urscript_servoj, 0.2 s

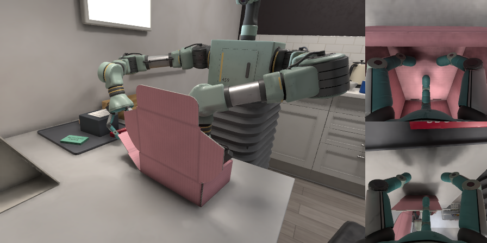R joints 74 58 -79 101 -105 85 46, 484 -242 49, 1 43 -90, -86 47 22, 70, tips 0 -43 146, 37 21 146, -37 21 146. L joints 92 23 -108 92 -114 86 72, 520 98 9, 0 0 -100, 88 48 0, 45, tips 0 31 133, 27 -15 133, -26 -15 132. Torso joints 327. Base. Camera 978 379 381, -76 -56 -34, -61 79 5
servoj([1.2862, 1.0049, -1.3737, 1.7694, -1.8354, 1.4894, 0.8087]) # right
rq_move(130) # right
set_thumb([0.000, -0.043, 0.146]) # right
set_index([0.037, 0.021, 0.146]) # right
set_middle([-0.037, 0.021, 0.146]) # right
servoj([1.5995, 0.4063, -1.8870, 1.6026, -1.9937, 1.4957, 1.2545]) # left
rq_move(174) # left
set_thumb([0.000, 0.031, 0.133]) # left
set_index([0.027, -0.015, 0.133]) # left
set_middle([-0.026, -0.015, 0.132]) # left
set_torso([0.327])
set_base([0.000, 0.000, 0.0000])

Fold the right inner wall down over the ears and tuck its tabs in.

servoj([1.2607, 0.9937, -1.3491, 1.7795, -1.8092, 1.4554, 0.8397]) # right
rq_move(131) # right
servoj([1.5639, 0.4013, -1.8948, 1.5870, -2.0149, 1.4677, 1.2638]) # left
rq_move(173) # left
set_index([0.026, -0.015, 0.133]) # left
set_base([0.000, 0.000, 0.0006])
